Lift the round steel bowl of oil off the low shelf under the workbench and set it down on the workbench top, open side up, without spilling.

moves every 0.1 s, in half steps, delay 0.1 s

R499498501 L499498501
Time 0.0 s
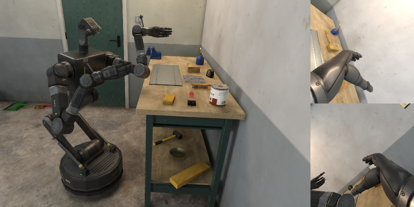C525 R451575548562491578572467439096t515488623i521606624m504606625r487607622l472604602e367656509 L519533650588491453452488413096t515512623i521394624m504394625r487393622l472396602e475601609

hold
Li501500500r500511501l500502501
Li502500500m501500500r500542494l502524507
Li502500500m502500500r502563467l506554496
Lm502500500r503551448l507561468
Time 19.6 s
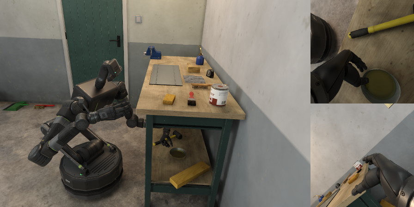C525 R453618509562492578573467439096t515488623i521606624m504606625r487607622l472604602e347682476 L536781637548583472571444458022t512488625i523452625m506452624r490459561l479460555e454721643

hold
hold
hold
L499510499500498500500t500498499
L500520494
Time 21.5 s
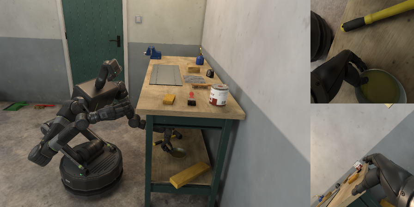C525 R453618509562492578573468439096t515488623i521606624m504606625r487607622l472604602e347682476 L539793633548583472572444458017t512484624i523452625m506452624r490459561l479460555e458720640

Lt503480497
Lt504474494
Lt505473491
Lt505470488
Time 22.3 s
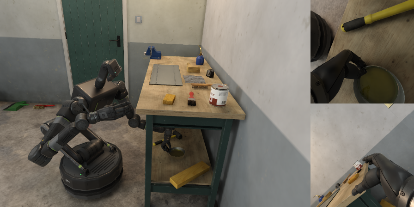C525 R453618509562492578573468439096t515488623i521606624m504606625r487607622l472604602e347682476 L539792633549583472572444458000t516460625i524448626m507448626r490459561l479460555e458720640

hold
L497498503499500499500
L496492504496500496500
L493484504495500491500
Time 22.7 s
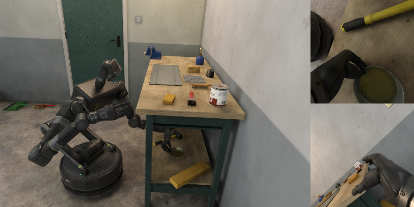C525 R453618509562492578573468439096t515488623i521606624m504606625r487607622l472604602e347682476 L539792633549583472571444458000t515460625i525448626m506448626r490459561l479460555e458720640

L493478504492500488500
L496476504493500487500
L497480506495500491500e480508513
L497486503497500494500e490504509
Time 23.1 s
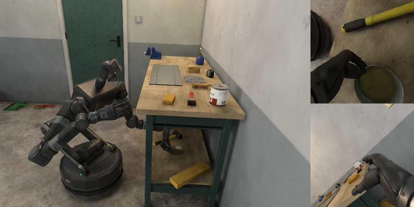C525 R453618509562492578573467439096t515488623i521606624m504606625r487607622l472604602e347682476 L538789634554578469568438461000t516458624i525446627m506446627r490459561l479460555e453722642

Le495502507
hold
L500496500
hold
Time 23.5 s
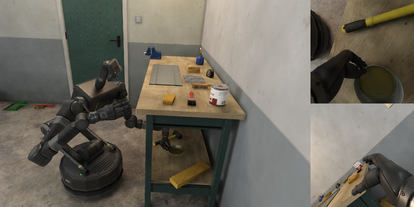C525 R453618509562492578573467439096t515488623i521606624m504606625r487607622l472604602e347682476 L537787634555577468567436461000t516458624i525446627m506446627r490459561l479460555e451723643

L500496500499500499500
hold
hold
hold
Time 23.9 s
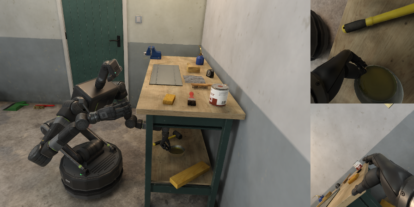C525 R453618509562492578573468439096t515488623i521606624m504606625r487607622l472604602e347682476 L538787634555577468566436462000t516458624i525446627m506446627r490459561l479460555e451723643

hold
hold
hold
hold
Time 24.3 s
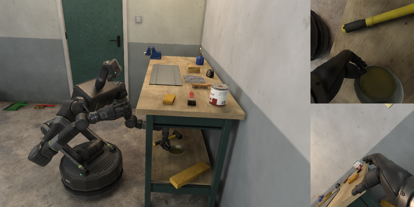C525 R453618509562492578573467439096t515488623i521606624m504606625r487607622l472604602e347682476 L538787634555577468566436462000t516458624i525446627m506446627r490459561l479460555e451723643

hold
hold
hold
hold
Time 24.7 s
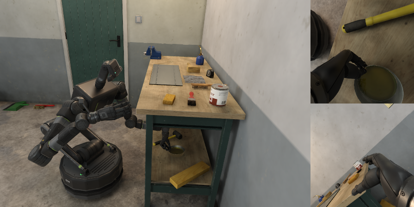C525 R453618509562492578573467439096t515488623i521606624m504606625r487607622l472604602e347682476 L538787634555577468566436462000t516458624i525446627m506446627r490459561l479460555e451723643

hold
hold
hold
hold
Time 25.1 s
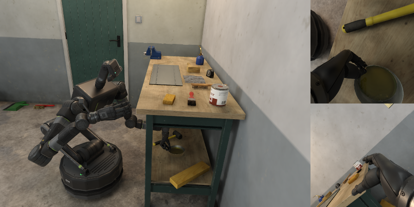C525 R453618509562492578573468439096t515488623i521606624m504606625r487607622l472604602e347682476 L538787634555577468566436462000t516458624i525446627m506446627r490459561l479460555e451723643

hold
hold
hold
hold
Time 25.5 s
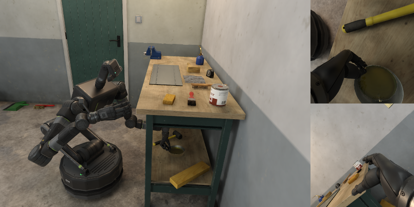C525 R453618509562492578573468439096t515488623i521606624m504606625r487607622l472604602e347682476 L538787634555577468566436462000t516458624i525446627m506446627r490459561l479460555e451723643

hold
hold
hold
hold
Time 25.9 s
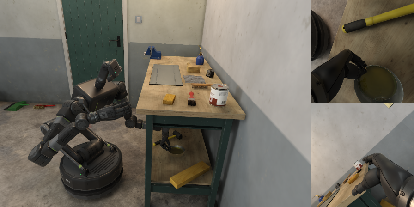C525 R453618509562492578573468439096t515488623i521606624m504606625r487607622l472604602e347682476 L538787634555577468566436462000t516458624i525446627m506446627r490459561l479460555e451723643

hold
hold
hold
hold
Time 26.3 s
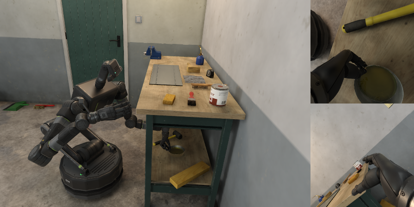C525 R453618509562492578573468439096t515488623i521606624m504606625r487607622l472604602e347682476 L538787634555577468566436462000t516458624i525446627m506446627r490459561l479460555e451723643

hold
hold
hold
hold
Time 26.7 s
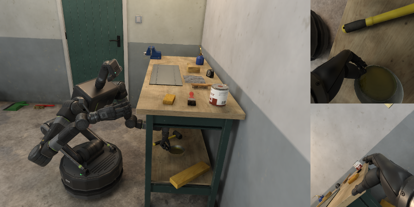C525 R453618509562492578573468439096t515488623i521606624m504606625r487607622l472604602e347682476 L538787634555577468566436462000t516458624i525446627m506446627r490459561l479460555e451723643

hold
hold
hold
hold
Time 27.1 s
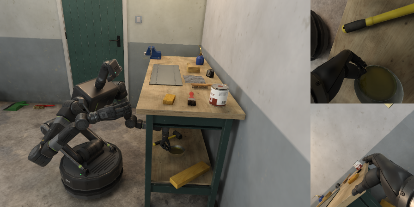C525 R453618509562492578573468439096t515488623i521606624m504606625r487607622l472604602e347682476 L538787634555577468566436462000t516458624i525446627m506446627r490459561l479460555e451723643

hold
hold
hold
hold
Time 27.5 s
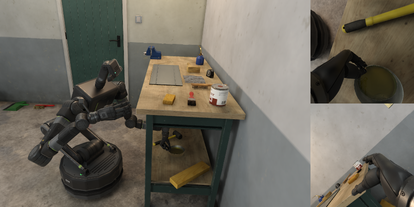C525 R453618509562492578573468439096t515488623i521606624m504606625r487607622l472604602e347682476 L538787634555577468566436462000t516458624i525446627m506446627r490459561l479460555e451723643

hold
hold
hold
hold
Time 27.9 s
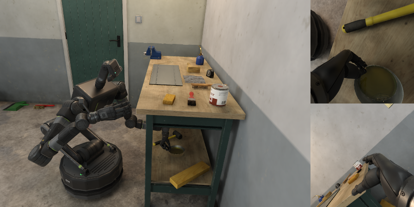C525 R453618509562492578573468439096t515488623i521606624m504606625r487607622l472604602e347682476 L538787634555577468566436462000t516458624i525446627m506446627r490459561l479460555e451723643

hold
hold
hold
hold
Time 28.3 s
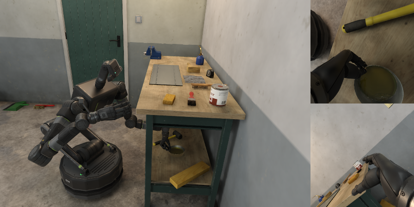C525 R453618509562492578573468439096t515488623i521606624m504606625r487607622l472604602e347682476 L538787634555577468566436462000t516458624i525446627m506446627r490459561l479460555e451723643

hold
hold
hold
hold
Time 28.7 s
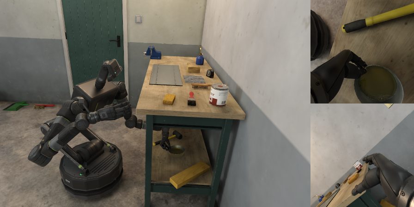C525 R453618509562492578573468439096t515488623i521606624m504606625r487607622l472604602e347682476 L538787634555577468566436462000t516458624i525446627m506446627r490459561l479460555e451723643

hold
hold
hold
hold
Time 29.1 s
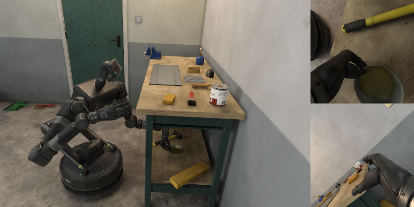C525 R453618509562492578573468439096t515488623i521606624m504606625r487607622l472604602e347682476 L538787634555577468566436462000t516458624i525446627m506446627r490459561l479460555e451723643

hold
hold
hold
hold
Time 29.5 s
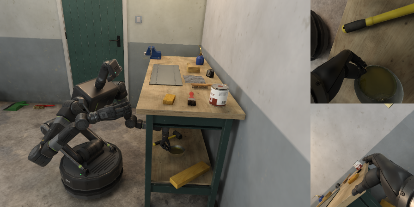C525 R453618509562492578573468439096t515488623i521606624m504606625r487607622l472604602e347682476 L538787634555577468566436462000t516458624i525446627m506446627r490459561l479460555e451723643

L491494502
L481492506499502499500
L466488510500506500500
L456484514503508500500
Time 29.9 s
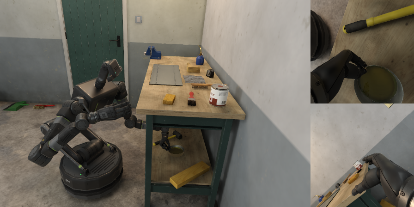C525 R453618509562492578573468439096t515488623i521606624m504606625r487607622l472604602e347682476 L536787634555577467566436461000t516458624i525446627m506446627r490459561l479460555e449723643

L441478519506510500500
L428474523506512500500
L415470529507514502500
L408468533507516502500e416504539
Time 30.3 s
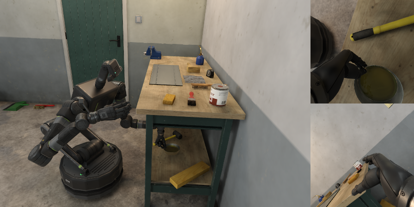C525 R453618509562492578573468439096t515488623i521606624m504606625r487607622l472604602e347682476 L525783638552578466564438455000t516458624i525446627m506446627r490459561l479460555e438725647

L402468536507518502500e412498546
L404468537503518500500e410492547
L405468539500518500500e409484552
L406468543499520499500e415470581
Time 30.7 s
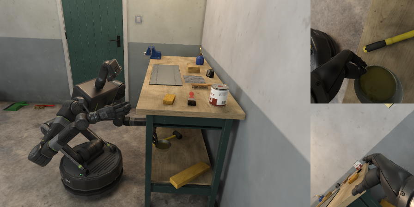C525 R453618509562492578573467439096t515488623i521606624m504606625r487607622l472604602e347682476 L506778644547581464559441445000t516458624i525446627m506446627r490459561l479460555e421725655

L410468545499522499500e422452607
L410468547500522500500e426440615
L410466547499522499500e427428603
L415464549499522499500e426426585
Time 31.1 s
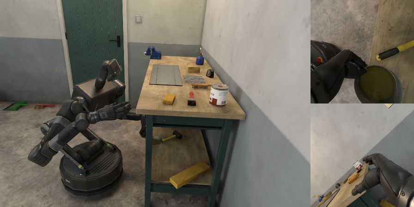C525 R453618509562492578573467439096t515488623i521606624m504606625r487607622l472604602e347682476 L488771653542581458551441437000t516458624i525446627m506446627r490459561l479460555e404717674

L417460552499524499500e424420568
L420456552500524500500e426418552
L423454555500526500500
L427450557499526499500
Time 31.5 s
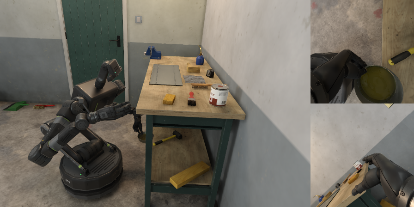C525 R453618509562492578573467439096t515488623i521606624m504606625r487607622l472604602e347682476 L471764662535581452540441430000t516458624i525446627m506446627r490459561l479460555e389702688

L433446557499528499500
L437440558499528499500
L442436559500528500500
L451434556500528500500
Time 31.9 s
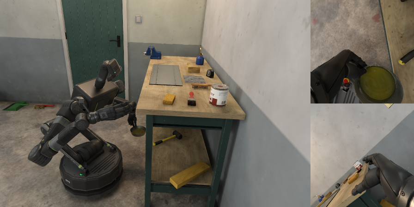C525 R453618509562492578573468439096t515488623i521606624m504606625r487607622l472604602e347682476 L457754673525581446526441424000t516458624i525446627m506446627r490459561l479460555e376682695

L458430555499528499500e468396513
L467426552499528499500e473402506
L474428548499524499500e480412502
L481434542500522500500e489422502
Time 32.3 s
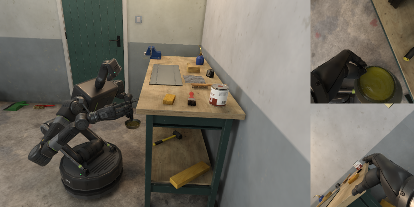C525 R453618509562492578572467439096t515488623i521606624m504606625r487607622l472604602e347682476 L448740684515581443511441420000t516458624i525446627m506446627r490459561l479460555e369661698

L487442533497520500500e489450494
L492450527497516500500e488480487
L495464518499510499500e488498484
L497474511500508500500e491504490
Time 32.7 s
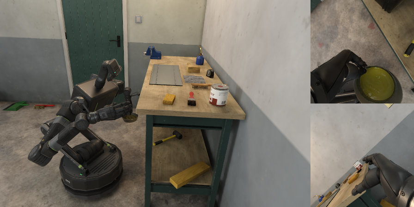C525 R453618509562492578573468439096t515488623i521606624m504606625r487607622l472604602e347682476 L445729691506580441500441419000t516458624i525445627m506446627r490459561l479460555e366650698

L498486507
hold
hold
hold
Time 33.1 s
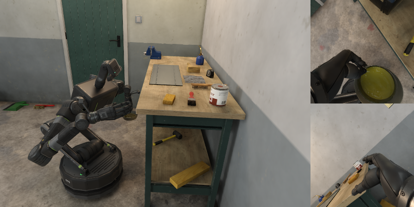C525 R453618509562492578573467439096t515488623i521606624m504606625r487607622l472604602e347682476 L444726692504581441497441419000t516458624i525445627m506445627r490459561l479460555e365651696

hold
hold
L500498500
hold
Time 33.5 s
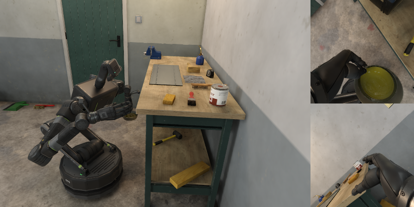C525 R453618509562492578573467439096t515488623i521606624m504606625r487607622l472604602e347682476 L444726692504581441497441419000t516458624i525445627m506445627r490459561l479460555e365651696

hold
hold
hold
hold
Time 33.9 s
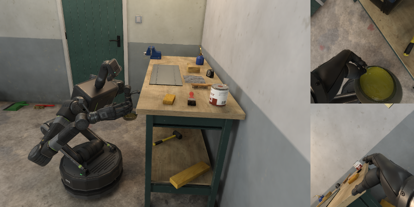C525 R453618509562492578573467439096t515488623i521606624m504606625r487607622l472604602e347682476 L444726692504581441497441419000t516458624i526445627m506445627r490459561l479460555e365651696

hold
hold
hold
hold
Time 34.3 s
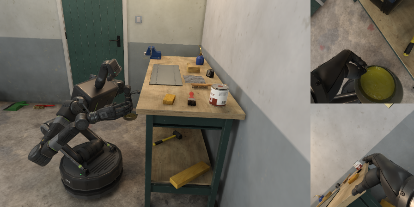C525 R453618509562492578573467439096t515488623i521606624m504606625r487607622l472604602e347682476 L444726692504581441497441419000t516458624i526445627m506445627r490459561l479460555e365651696

hold
hold
hold
hold
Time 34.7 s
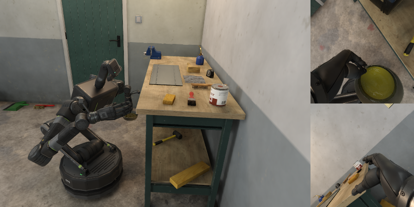C525 R453618509562492578573467439096t515488623i521606624m504606625r487607622l472604602e347682476 L444726692504581441497441419000t516458624i526445627m506445627r490459561l479460555e365651696

hold
hold
hold
hold
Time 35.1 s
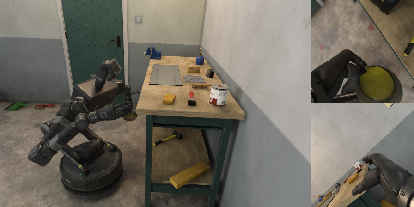C525 R453618509562492578573467439096t515488623i521606624m504606625r487607622l472604602e347682476 L444726692504581441497441419000t516457624i526445627m506445627r490459561l479460555e365651696

R499494501 L500496500
R497486503e500492503 L500488500e497496503
R496476504499500499500e500484506 L500480500497500500500e495492507
R496466504e498474510 L500470500e494488514
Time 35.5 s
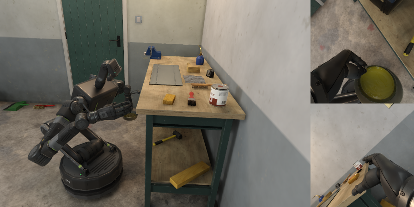C525 R452617509562492578573468439096t515488623i521606624m504606625r487607622l472604602e347682476 L444725692504581441497441419000t517457624i526445627m506445627r490459561l479460555e364650696

R497462503e497466514 L499466501499500499500e495484518
R497454503e494456517 L500458500499500499500e492480521
R496448501500500500500e494450517 L499452501e493476522
R499444501e497446514 L500446500e495474524
